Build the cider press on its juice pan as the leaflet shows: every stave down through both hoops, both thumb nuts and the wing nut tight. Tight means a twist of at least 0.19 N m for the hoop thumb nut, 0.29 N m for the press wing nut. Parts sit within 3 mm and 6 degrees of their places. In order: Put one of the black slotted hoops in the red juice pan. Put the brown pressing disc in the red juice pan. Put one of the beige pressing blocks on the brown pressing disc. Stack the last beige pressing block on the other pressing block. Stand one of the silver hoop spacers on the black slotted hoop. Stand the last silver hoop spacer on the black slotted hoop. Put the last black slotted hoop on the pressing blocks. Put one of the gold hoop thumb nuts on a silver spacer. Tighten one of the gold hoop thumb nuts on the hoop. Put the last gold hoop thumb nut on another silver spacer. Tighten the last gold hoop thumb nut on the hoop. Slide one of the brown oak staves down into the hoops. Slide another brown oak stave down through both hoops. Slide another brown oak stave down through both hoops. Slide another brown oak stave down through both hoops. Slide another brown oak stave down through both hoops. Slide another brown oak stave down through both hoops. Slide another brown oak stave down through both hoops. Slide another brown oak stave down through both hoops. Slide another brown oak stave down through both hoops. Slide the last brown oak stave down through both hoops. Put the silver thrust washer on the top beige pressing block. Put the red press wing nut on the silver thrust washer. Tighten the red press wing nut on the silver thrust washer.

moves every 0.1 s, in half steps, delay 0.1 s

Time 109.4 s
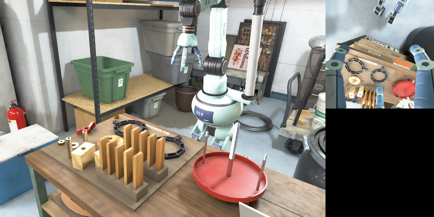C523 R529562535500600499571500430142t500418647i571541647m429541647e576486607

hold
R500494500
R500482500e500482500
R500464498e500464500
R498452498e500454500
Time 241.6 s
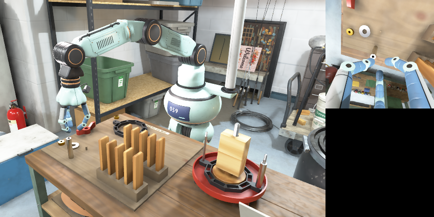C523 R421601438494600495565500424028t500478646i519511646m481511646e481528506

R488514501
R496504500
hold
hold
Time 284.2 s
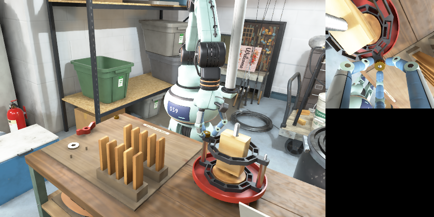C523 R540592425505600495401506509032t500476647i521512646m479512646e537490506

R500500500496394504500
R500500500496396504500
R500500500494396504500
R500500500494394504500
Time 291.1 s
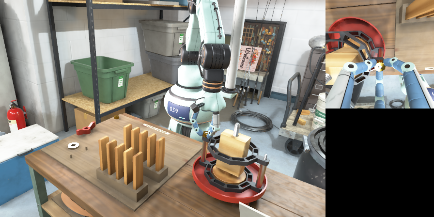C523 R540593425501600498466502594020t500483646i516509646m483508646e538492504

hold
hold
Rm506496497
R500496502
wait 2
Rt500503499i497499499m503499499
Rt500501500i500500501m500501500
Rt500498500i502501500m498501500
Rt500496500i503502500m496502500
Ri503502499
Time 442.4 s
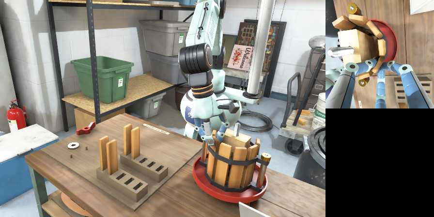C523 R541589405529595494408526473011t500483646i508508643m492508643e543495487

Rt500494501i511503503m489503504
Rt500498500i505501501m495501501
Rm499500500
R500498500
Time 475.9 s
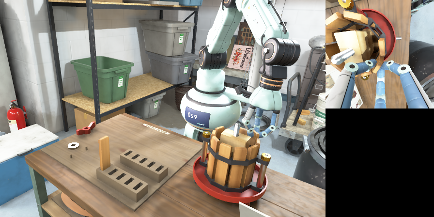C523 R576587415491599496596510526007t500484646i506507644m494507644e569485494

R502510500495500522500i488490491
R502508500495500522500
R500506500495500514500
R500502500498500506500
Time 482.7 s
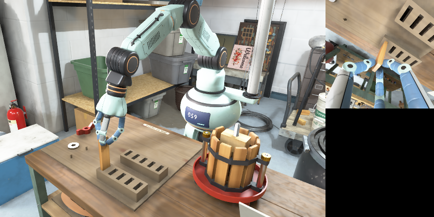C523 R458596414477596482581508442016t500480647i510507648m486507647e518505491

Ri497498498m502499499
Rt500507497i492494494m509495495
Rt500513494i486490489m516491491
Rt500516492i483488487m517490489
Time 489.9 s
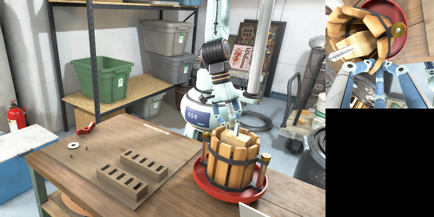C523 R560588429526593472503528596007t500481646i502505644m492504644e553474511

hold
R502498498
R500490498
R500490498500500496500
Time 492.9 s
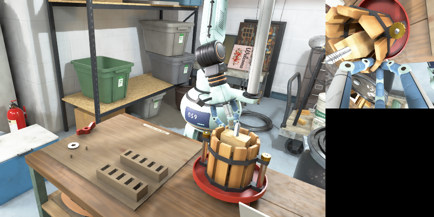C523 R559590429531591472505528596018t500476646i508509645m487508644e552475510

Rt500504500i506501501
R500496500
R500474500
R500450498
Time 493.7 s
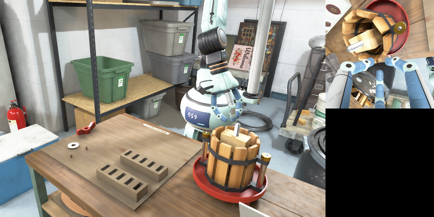C523 R559578429531591472505528596028t500478646i519511647m481511646e553471516

hold
hold
Rt500499500m499501500
Rt500491503i508504503m492505503
Rt500472506i524514506m475514506
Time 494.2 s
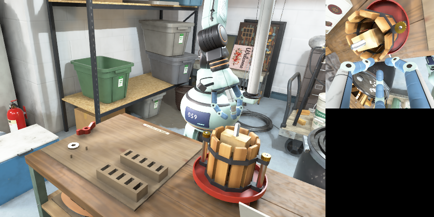C523 R559577429531591472505528596029t500477647i519511647m481511646e553471517

Rt500454503i541523503m460523503
Rt500455498i542524497m457524497
Rt500470495i530517494m470517494
Rt500478495i515509495
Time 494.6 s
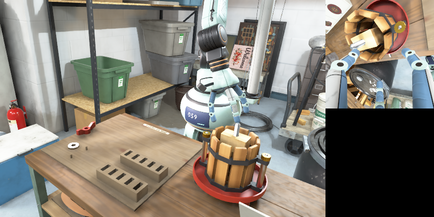C523 R559577430531591472505528596127t500437652i565538649m434538649e553471517

Rt500476493
Rt500489496
R498500500t500505500i496497500m505497500
R484496505498502504500t500515501i490494500m510494500
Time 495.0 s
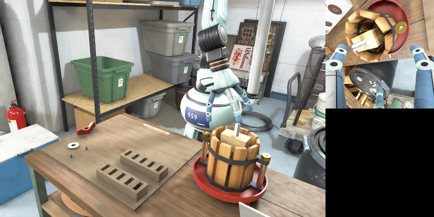C523 R559577429531591472505528596142t500415646i571541647m429541647e553471517

R464492506496504506500t500514501m510494500
R439488509494504508500t500510499i492495499m509495499
R421486512496504508500t500506499i491495499m509495499
R419486512500502506500t500505500i491495500m510495500
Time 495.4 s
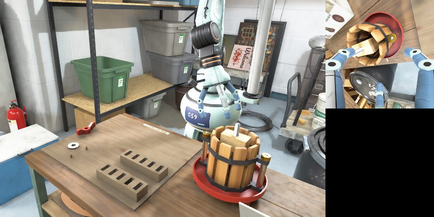C523 R547575430526591468506532595115t500433647i557533647m444532646e551470520

R425490510506502504500t500506500i490495500m511494500
R429492511512500505500t500507500i490494500m511494500
R435492511514500503500t500508500i490494500m510494500
R447494509514500501500t500508500i490494500m511494497
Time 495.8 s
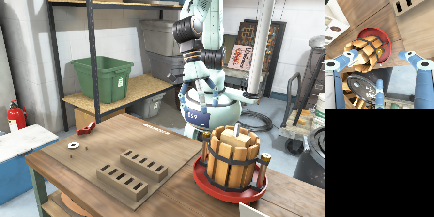C523 R533573432523593473506527596094t500440647i547527647m455526646e548471519

R464496506512500501500t500508500i490494495m510494493
R482498503t500509500i490494491m508495492
Rt500509500i494497494m505497494
Rt500512495i496498494m503498495
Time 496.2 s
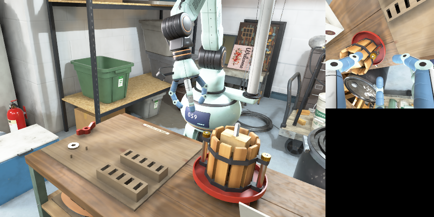C523 R526572434523595479506520598066t500452647i533519640m468518638e544473517

Rt500512491i497499496m502499497
Rt500509493i498499498m502499498
Rt500503501i493496496m506497497 B500497500
Rt500498502i500500499m500500499 B500490500
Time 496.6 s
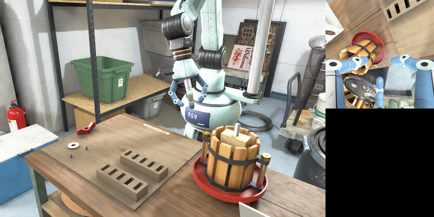C523 R526572434523595479506520598054t500464639i530517636m471517635e544473517

R498500502t500501496m499501501 B500481500
Rt500504496i498498499m502498499 B500475500
Rt500502497i501501501m499501501 B499472500
Rt500500498 B499474500
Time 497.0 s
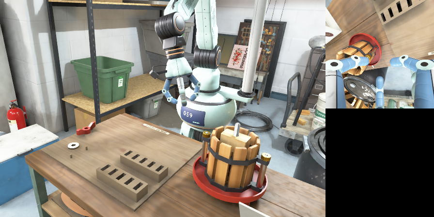C523 R518572440523595479506521598049t500466637i528516635m473516634e536473523

B500479500
Rt500500499 B500486499
Ri501500500m499500500
hold
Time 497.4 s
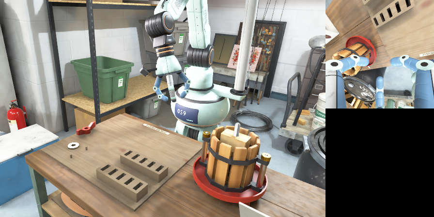C523 R512572445523595479506521598052t500466636i529517636m471517636e531473527

hold
hold
hold
hold
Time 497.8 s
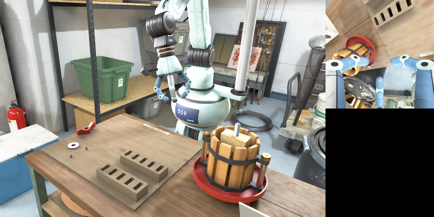C523 R513572444523595479506521598053t500466636i530517636m470517636e531473527

hold
R498502500
R480508501502500502500
R456516502
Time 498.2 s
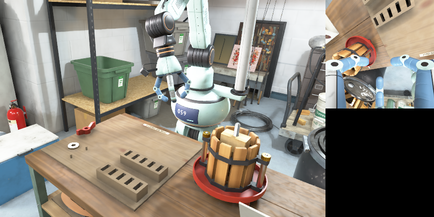C523 R512572444523595479506520598053t500466636i530517636m470517636e531473527

R430526505504502504500
R410534506508502506500
R396540505508502506500
R390542507508502508500
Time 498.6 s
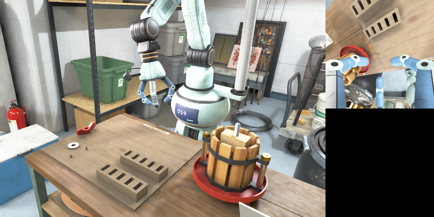C523 R492580445519597483506516599053t500466636i530517636m470517636e522479520

R389544511508502508500
R391546511508502508500
R393550511508502508500
R393552513508502510500
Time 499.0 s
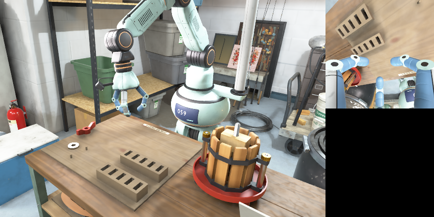C523 R471588447514598488507511599053t500466636i530517636m470517635e512487516

R395554515506502510500
R397556517506502508500
R397558517506502508500
R399558517506502508500
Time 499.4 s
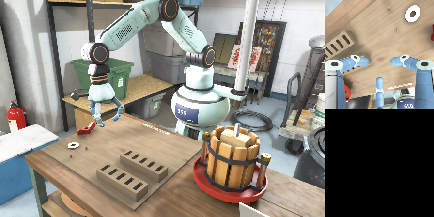C523 R447601450509599493508506599053t500466636i530517636m470517635e499500511

R399562519508502510500
R401562521508502510500
R407560519506502508500
R419554518504502506500
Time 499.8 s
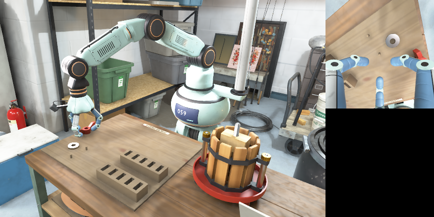C523 R423615455503600499509501600053t500466636i530517636m470517635e484524508

R443544515502500506500
R467532512502500504500
R488516505
hold
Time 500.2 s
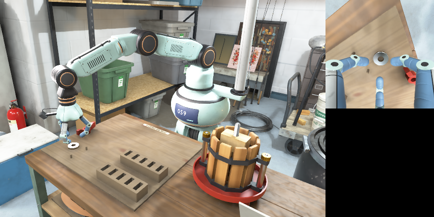C523 R414622457501600500510500600053t500466636i530517636m470517635e480534509

R500500500
hold
R500504500
R500522500
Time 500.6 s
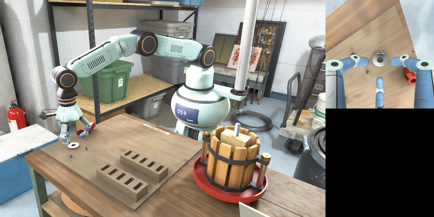C523 R414623457500600500510500600053t500466636i530517636m470517635e479535509

R500542502
R500546502498500500500
R500540500
R500524500
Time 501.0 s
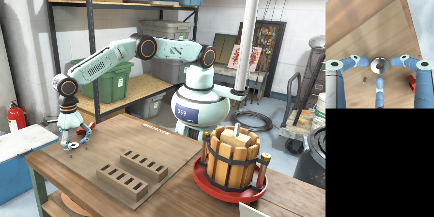C523 R414631458500600500510500600053t500466636i530517636m470517635e479539508

hold
hold
Rt500511497i490494497m510494497
Rt500502499i497498499m503498499
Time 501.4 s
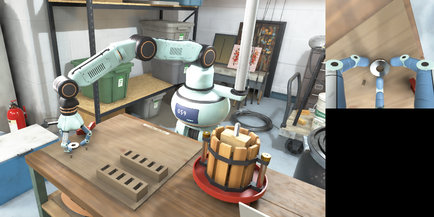C523 R414632458500600499510501600048t500468635i528516635m472516635e478540508

Rt500502499i495497498m505497498
Rt500503497i494497496m506497496
hold
Rt500505497i494497496m506497496
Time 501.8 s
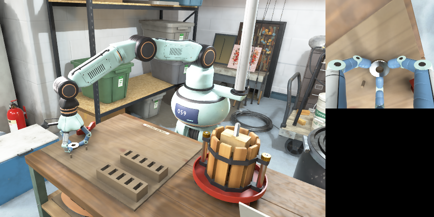C523 R414633458500600499510501600039t500472632i524513632m476513632e478540508

hold
Rt500503499i495497498
hold
R502488500
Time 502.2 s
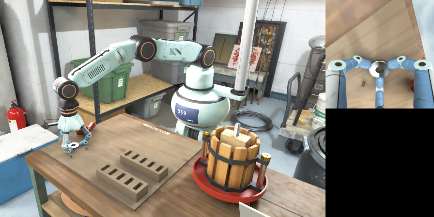C523 R414633458500600499510501600038t500472632i524513632m477513631e478541508

R504466498500498500500
R518444493500492502500
R541434484500484500500
R565430475500476500500
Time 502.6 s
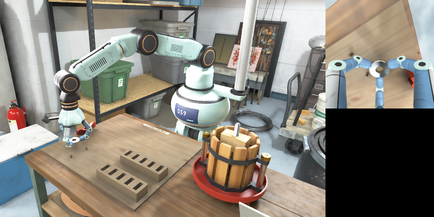C523 R417624457499600499505501600038t500472632i524513632m477513631e480534508

R590434466502468500500
R604438461502462498500
R606440461500460498500
R604440461500460498500
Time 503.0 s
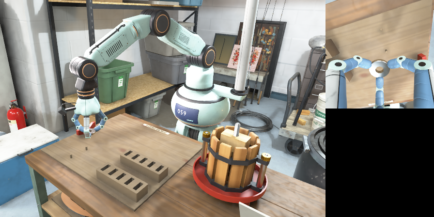C523 R440609448499600499477501597038t500472632i524513632m477513631e495510506

R606438459500460498500
R606442459500462498500
R610442459502460498500
R608446459502460498500
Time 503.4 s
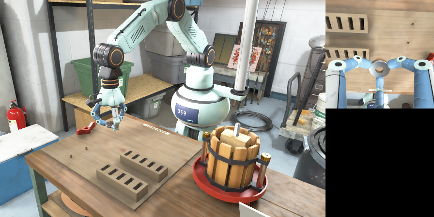C523 R464596440499600500448500586038t500472632i524513632m477513631e509497505

R610448459500460498500i494498497m504498498
R612452459500460498500
R610456461500460498500
R612458459500458498500
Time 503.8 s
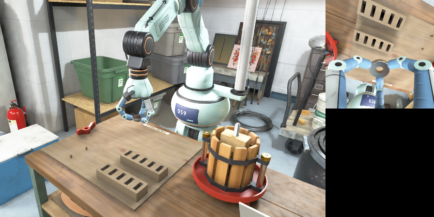C523 R489585432500600500425500566038t500472632i523513631m476513631e522490505

R614460460500458498500
R616462462500458498500
R616464462500458498500
R616468462500458498500
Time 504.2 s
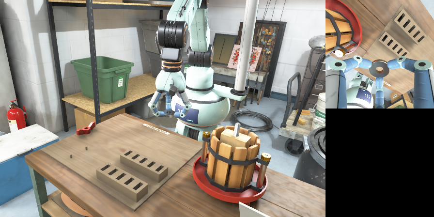C523 R514577424500600500408500538038t500472632i523513631m476513631e533487504

R618470460500456498500
R618470460500456498500
R616472462500458498500
R612480463500462500500
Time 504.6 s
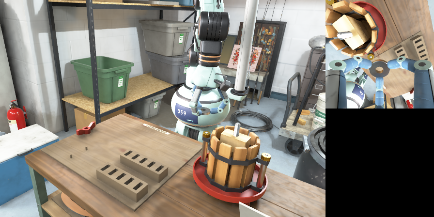C523 R537571417500600500400500510038t500472632i523513631m476513631e542488501

R596500469500472500500
R575514476498482498500
R551524484498490498500
R526520491
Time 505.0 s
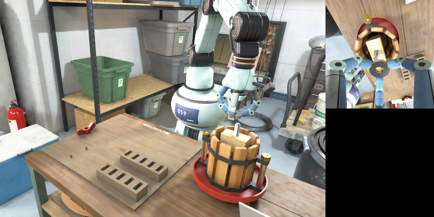C523 R558572410500600500400500490038t500472632i523513631m476513631e552493496

R510510496
hold
hold
hold
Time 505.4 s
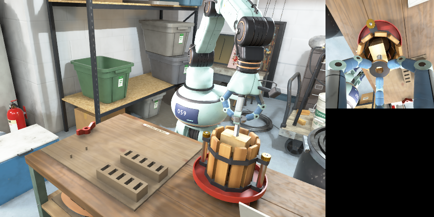C523 R559573410500600499400500490038t500472632i523513631m476513631e553494495

R500514500502500498500
R500528500
R500540500
R500544500
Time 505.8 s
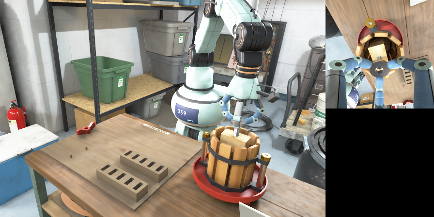C523 R559579410501600500401501490038t500472632i523513631m476513631e552495494

R500540500
R500532500
R500518502
hold
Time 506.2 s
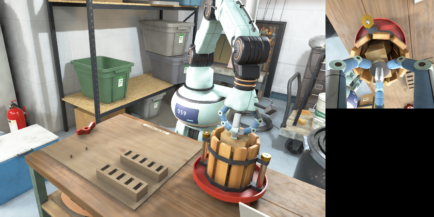C523 R559586410501600500400501490038t500472632i523513631m476513631e552497492

hold
hold
Ri496498499m504499499
Rt500501500i499499500m501500500
Rt500499500i501500500m499500500
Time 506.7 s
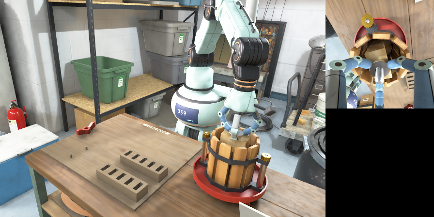C523 R559586410501600500400501490039t500472632i524514632m476514632e552497492

Rt500496500i502502500m497501500
Rt500496501i503502501m497502501
hold
Rt500498501i502501501
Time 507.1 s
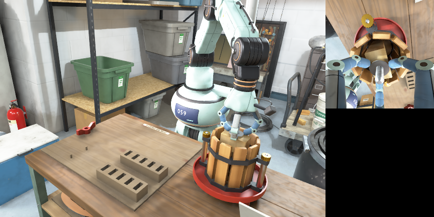C523 R559586410501600500400501490045t500468633i526515632m474515632e552497492

Rt500499501i502501501m499501501
Rm499501501
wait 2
R498478500m499500500
R498454500
R492434504500502500500
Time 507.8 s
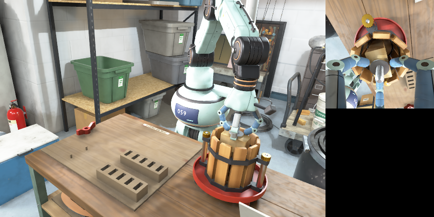C523 R559584410501600500400501490049t500467634i528516634m472516634e552496493

R484424509
R463428520500504500500
R442446531500508500500
R420474544500510500500
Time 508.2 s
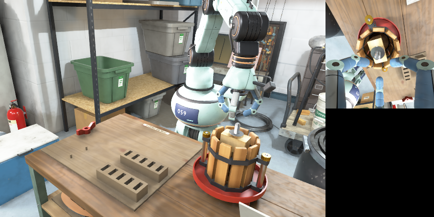C523 R555569412501600500400501492049t500467634i528516634m471516634e550491498

R407506552502510500500
R403528553502512500500
R401540553500512500500
R403544553500512502500
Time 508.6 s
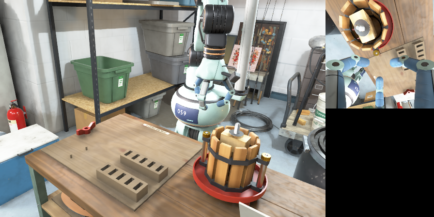C523 R535568423502600500400502500049t500467634i528516634m471516634e542484506

R403546555502512502500
R401546555502512500500
R403544553500512500500
R403544553500512502500
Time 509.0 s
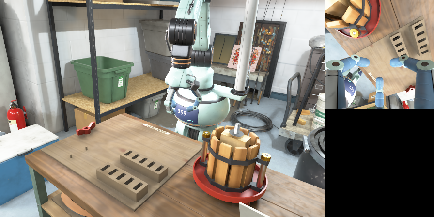C523 R513579434502600500400502509049t500467634i528516634m471516634e533482511

R403544555500512502500
R403544557500512502500
R405542555500512502500
R405542555500512502500
